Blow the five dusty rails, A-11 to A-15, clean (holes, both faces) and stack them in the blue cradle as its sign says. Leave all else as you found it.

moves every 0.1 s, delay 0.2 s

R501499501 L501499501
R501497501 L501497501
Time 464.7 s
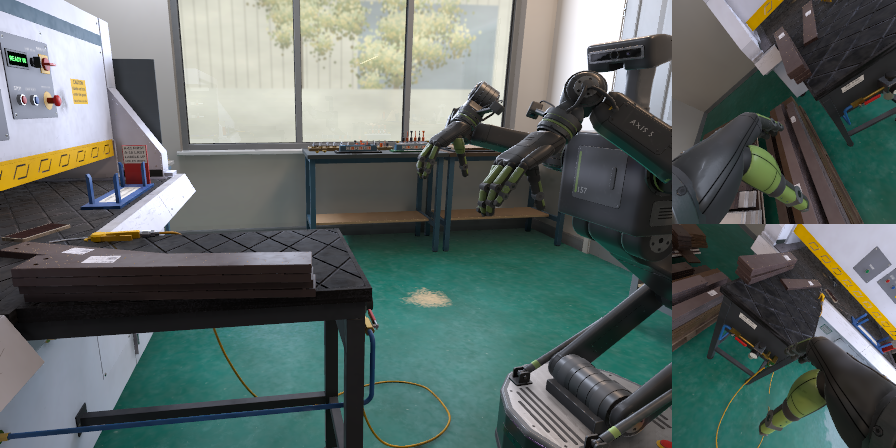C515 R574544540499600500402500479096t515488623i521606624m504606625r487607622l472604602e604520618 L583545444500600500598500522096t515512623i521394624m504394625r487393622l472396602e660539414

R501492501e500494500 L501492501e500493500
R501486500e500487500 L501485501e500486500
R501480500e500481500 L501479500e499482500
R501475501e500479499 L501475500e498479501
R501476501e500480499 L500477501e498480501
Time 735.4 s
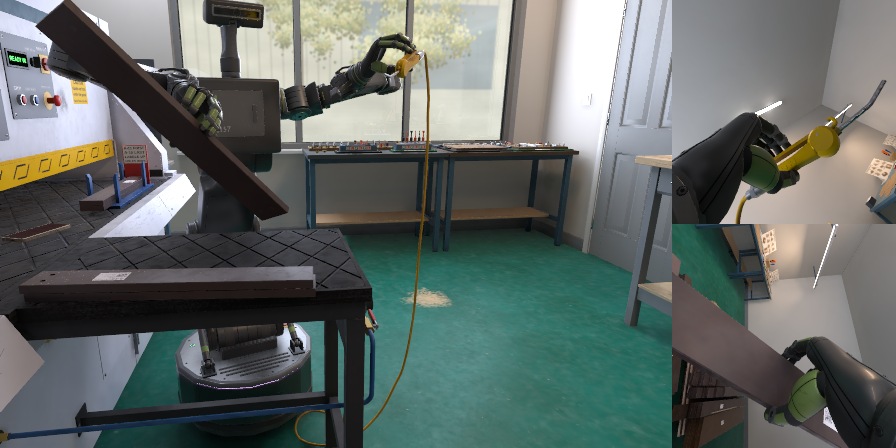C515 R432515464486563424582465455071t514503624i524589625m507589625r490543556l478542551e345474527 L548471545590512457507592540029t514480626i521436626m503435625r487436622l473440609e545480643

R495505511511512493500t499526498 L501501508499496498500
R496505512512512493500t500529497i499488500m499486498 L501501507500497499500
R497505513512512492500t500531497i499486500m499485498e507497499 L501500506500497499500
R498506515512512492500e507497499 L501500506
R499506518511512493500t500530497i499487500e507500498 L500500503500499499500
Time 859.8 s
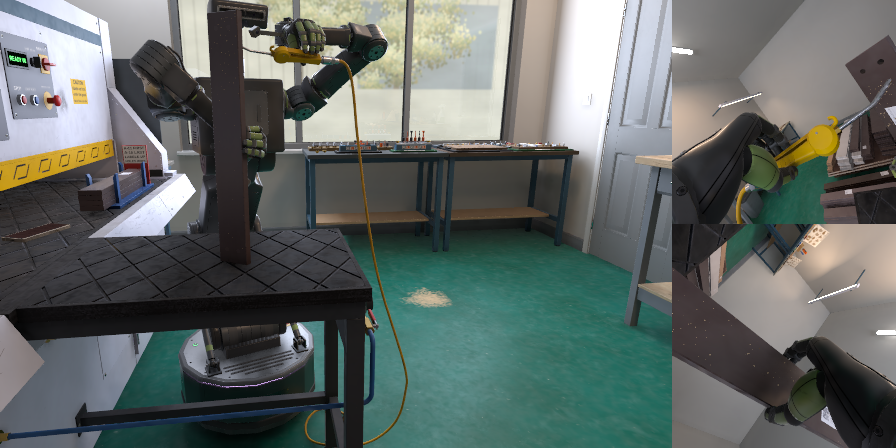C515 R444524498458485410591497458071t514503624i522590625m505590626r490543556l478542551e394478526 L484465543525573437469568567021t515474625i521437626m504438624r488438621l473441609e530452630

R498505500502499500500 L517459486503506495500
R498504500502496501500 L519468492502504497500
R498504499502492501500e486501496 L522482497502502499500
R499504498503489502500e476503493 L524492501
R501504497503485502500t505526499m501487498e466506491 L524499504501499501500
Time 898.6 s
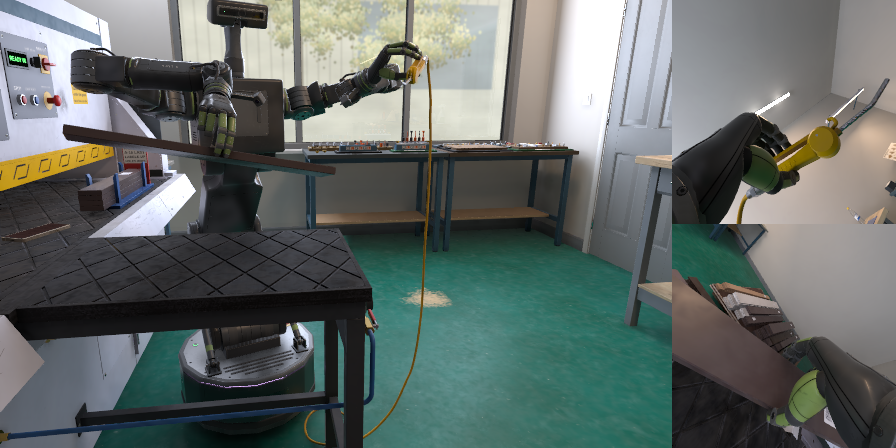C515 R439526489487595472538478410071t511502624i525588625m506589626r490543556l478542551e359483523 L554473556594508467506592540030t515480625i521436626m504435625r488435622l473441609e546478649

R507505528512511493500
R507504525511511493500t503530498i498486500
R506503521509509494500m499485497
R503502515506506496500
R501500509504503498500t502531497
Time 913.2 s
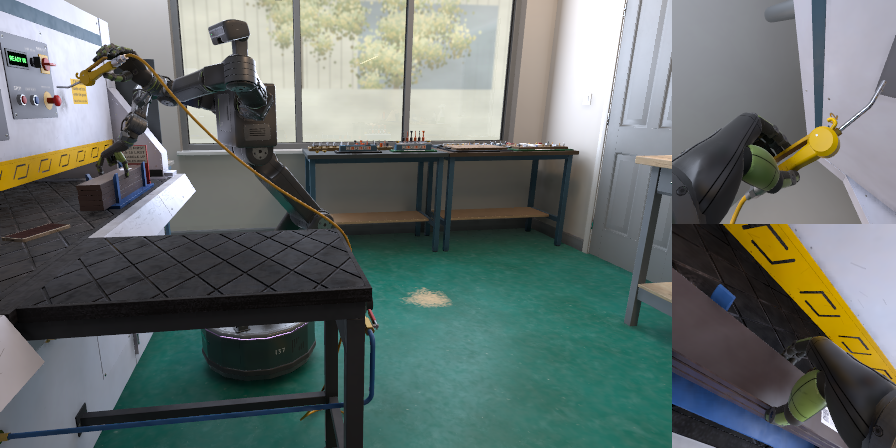C515 R282566683496599511401498487071t513502624i525588626m507589625r490543556l478542551e300481749 L341473571470508405540592496030t514480626i520435627m504435625r488435622l473441609e434478583

hold
Rt498531497m499486498
Rt497530497
Rt496529497
R499502506500501500500t497523499i499489500m499489499
Rt499509500i499496500m500496500
Rt500499500i500501500m500501500
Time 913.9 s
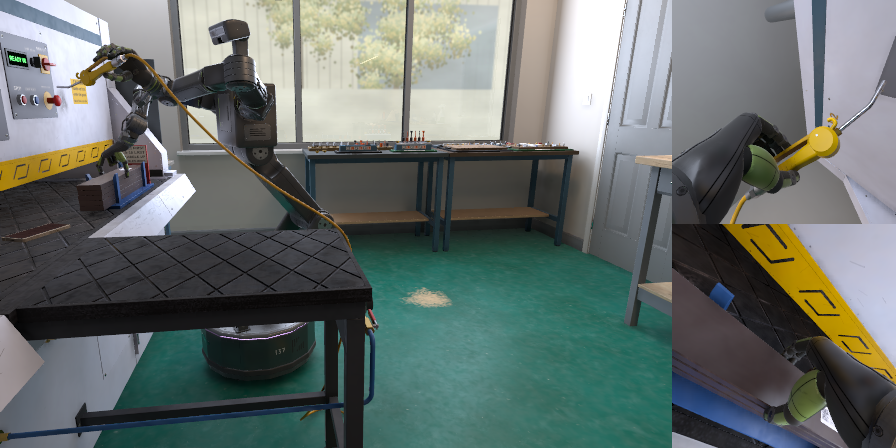C515 R282566684496599511401498487071t515502624i525588626m507589625r490543556l478542551e300481749 L341473572470508405540592496030t514480626i520435627m504435625r488435622l473441609e433478583

Rt500497500i500503500m500503500
R500500504t500496500i500505500m500505500
Rt500493500i499510500m499510500r500500503l500499501
Rt500495500i499508500m499508500r500499504l501498505
Rt500498500i499504500r500498507l500498504
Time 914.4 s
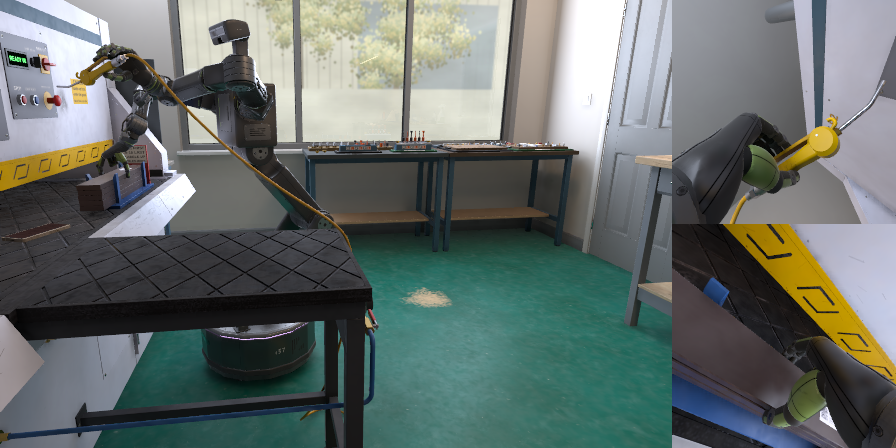C515 R281567685497599511401498488080t515498624i525593626m507593625r490543556l478542551e300481750 L340473572470508405540592495030t515480626i520435627m504435625r488435622l473441609e433478583

Rm500501500r500499504l501498506
R501496501r500500503
R501492502t500497500i499503500m500503500r500500502l501500504
R500483502t500497500l500500502
R501474503r500500502
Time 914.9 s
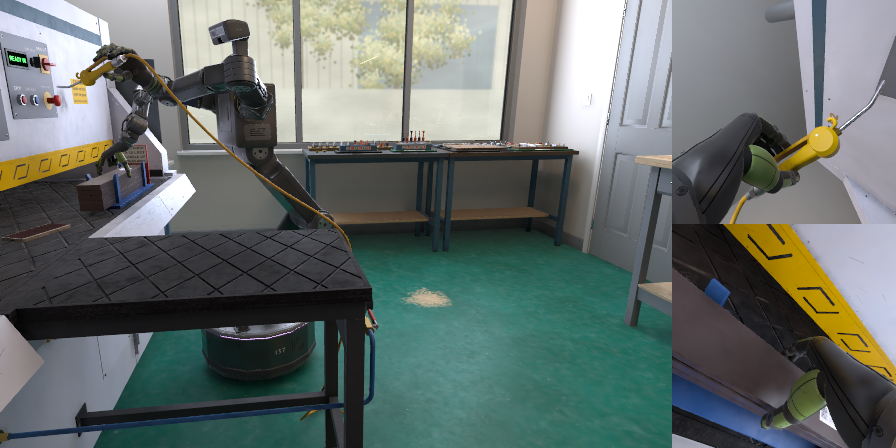C515 R282566685497599511401498488090t515494624i524599626m507600625r490542563l479539558e300481750 L341473572470508405540592496030t515480626i520435627m504435625r488435622l473441609e433479583

R504466508500499500500r500499501e505480515
R507462515499497499500r500499501e507477524
R511461525498495499500r500499501e509478538
R515463534498494499500
R517465539498493498500
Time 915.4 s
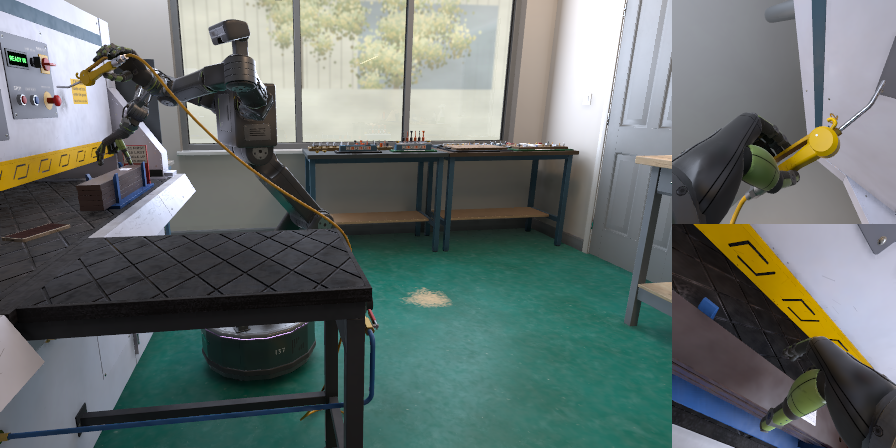C515 R284550689497599510401498485096t515491624i523602626m507602625r490541565l479539559e304471762 L341473572470508405540592496030t515480626i520435627m504435625r488435622l473441609e433478583

R518466541497493498500
R519467541497493498500
R519467541498492499500
R519467541498492499500e529512557
R518468540498493498500
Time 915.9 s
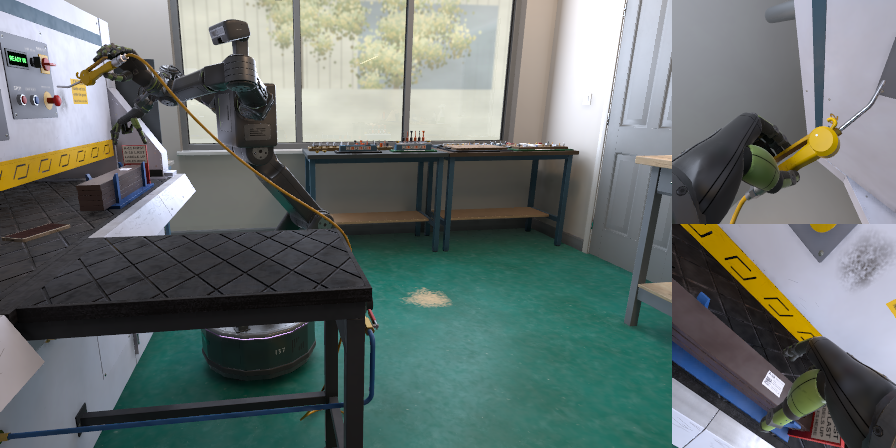C515 R293532710498600504404499472096t515491624i523602626m507602625r490540566l479539559e314470794 L340473572470508405540592495030t515480626i520435627m504435625r488435622l473441609e433479583

R517470537498493498500
R515475532498494498500
R511481523499495499500
R506488515500497499500
R503494507
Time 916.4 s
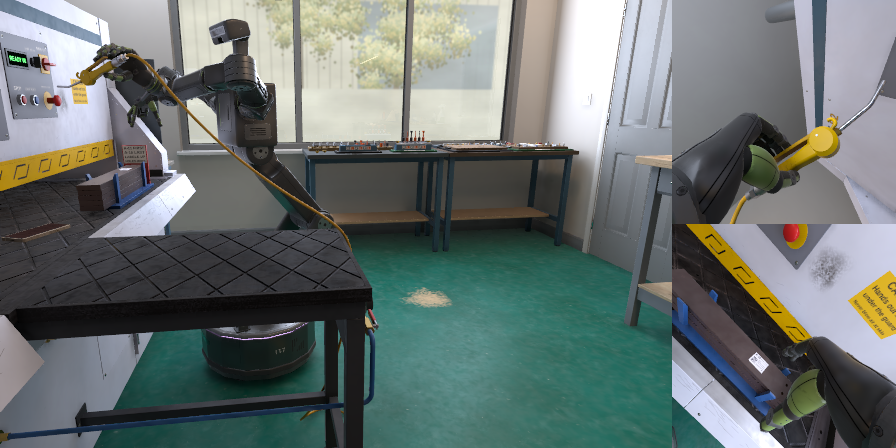C515 R302517729499600500408499460096t515491624i523602626m506602625r490540566l479539559e328483815 L340473572470508405540592495030t515480626i520435627m504435625r488435622l473441609e433478583

R501497502
hold
hold
hold
hold
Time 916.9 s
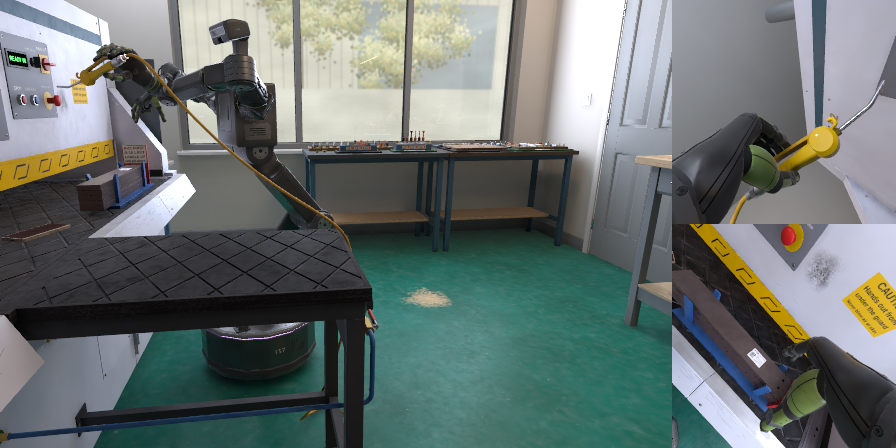C515 R303515731500600500409500459096t515491624i523602626m506602625r490540566l479539559e329484817 L340473572470508405540592496030t515480626i520435627m504435625r488435622l473441609e433478583

hold
R500498500
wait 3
L501502499502499501500
L502506498504498501500
L503513495507496501500
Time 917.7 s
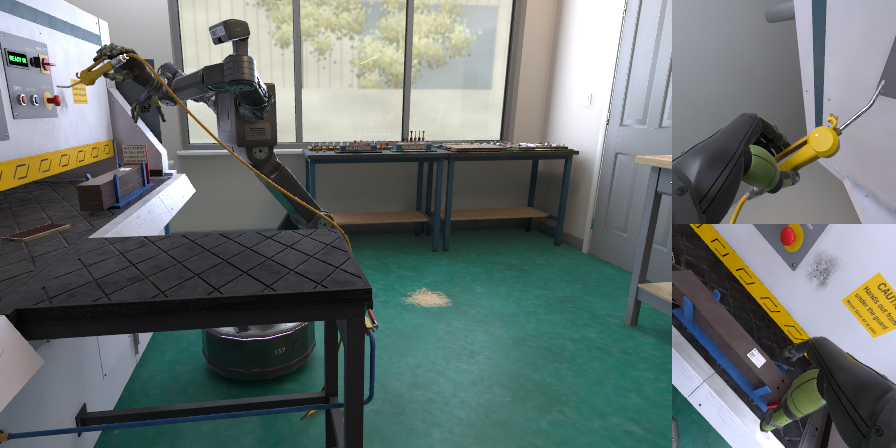C515 R303514731500600500409500459096t515491624i523602626m506602625r490540566l479539559e329483816 L340473572470508405540592496030t515480626i520435627m504435625r488435622l473441609e433478583

L504520492511494502500
L505525490514493503500
L506529489516492504500
L506530488517491504500e488504500
L506530488517491503500
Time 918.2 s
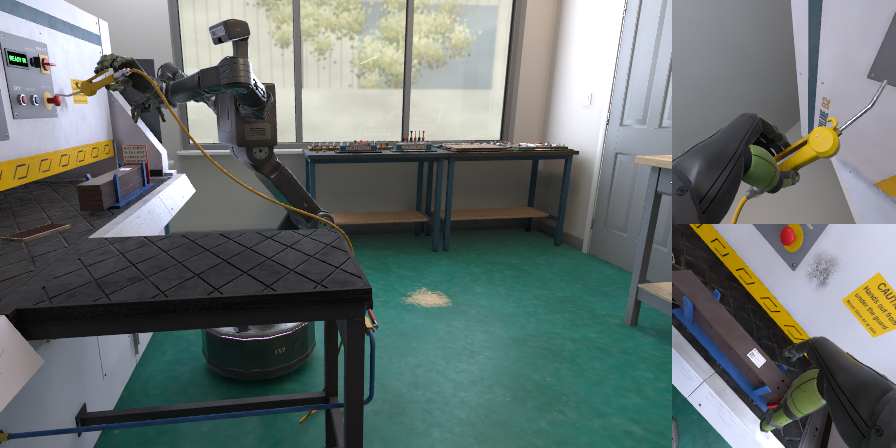C515 R303514731500600500409500459096t515491624i523602626m506602625r490540566l479539559e329483816 L342484568479526406536592517030t514480626i520435627m504435625r488435622l473441609e429482583

L506529488517491503500
L506529487517491504500
L506529487517492504500
L506530487517492503500e498507499
L506530487517491503500e498506499
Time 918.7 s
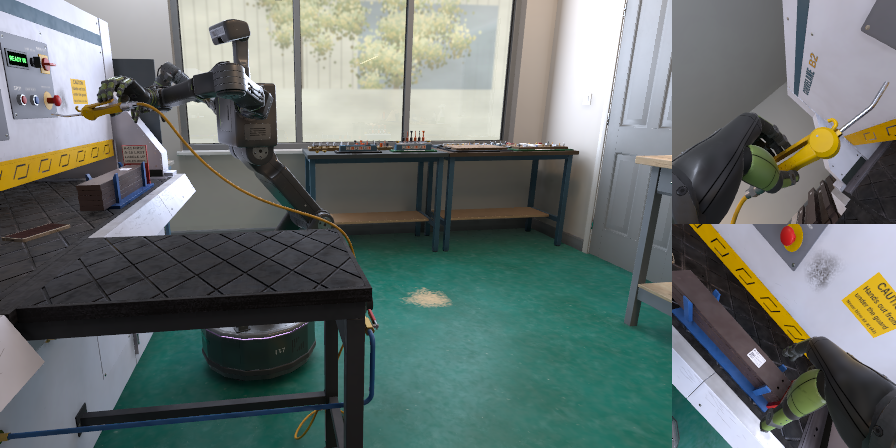C515 R303514731500600500409500459096t515491624i523602626m506602625r490540566l479539559e329484816 L345502561491554416524583551030t514480626i520435627m504435625r488435622l473441609e425486582

L506530487516491504500e498508499
L506530487516491504500e499508499
L507530486517491504500
L507530486517492504500t502486497i501504499
L507530486517492504500
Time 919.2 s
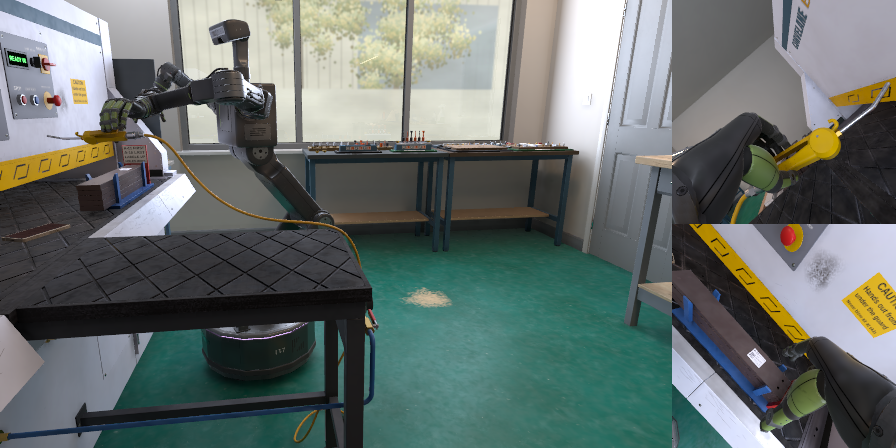C515 R303514731500600500409500459096t515491624i523602626m506602625r490540566l479539559e329484816 L348521554498577436509564577029t514479626i520436627m504435625r488435622l473441609e425490581

L507530486517491504500
L507530486517491504500
L506530486516492503500
L506530486516492504500e499504500
L507530486517491504500e501504500
